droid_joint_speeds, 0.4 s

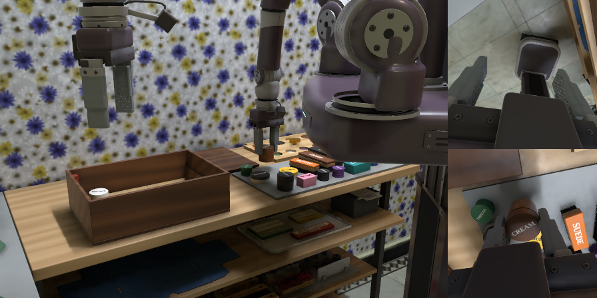R joints 57 38 43 90 0 8 -5, 244 -468 80, 0 0 -100, -78 -63 0, 45. L joints 4 17 14 102 0 47 -4, 441 214 339, 0 0 -100, 0 -100 0, 94. Torso joints 790. Camera 177 853 484, 14 -95 -29, -99 -14 -1

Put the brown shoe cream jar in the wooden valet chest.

[-0.72, -0.32, -0.11, 0.20, 0.00, 0.22, 0.34, 0.67, -0.01, 0.00, 0.00, 0.00, 0.00, 0.00, 0.01, 0.00, 0.000]
